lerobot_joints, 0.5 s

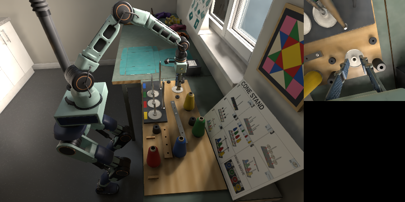R joints -37 44 -26 87 22 55 4, 555 186 48, -1 0 -100, 0 100 0, 40. Torso joints 275. Base. Camera 352 -696 727, 2 74 -67, 100 -6 -3
{"j1.pos": -36.5, "j2.pos": 44.0, "j3.pos": -25.6, "j4.pos": 86.9, "j5.pos": 21.8, "j6.pos": 54.8, "j7.pos": 4.4, "grip.pos": 29, "t1.pos": 275.4, "forward.pos": 0.0, "left.pos": 0.0, "turn_left.pos": 0.0}

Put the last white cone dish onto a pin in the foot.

{"j1.pos": -36.2, "j2.pos": 44.9, "j3.pos": -25.1, "j4.pos": 87.3, "j5.pos": 22.2, "j6.pos": 53.3, "j7.pos": 4.1, "grip.pos": 29, "t1.pos": 275.4, "forward.pos": 0.0, "left.pos": 0.1, "turn_left.pos": 0.0}
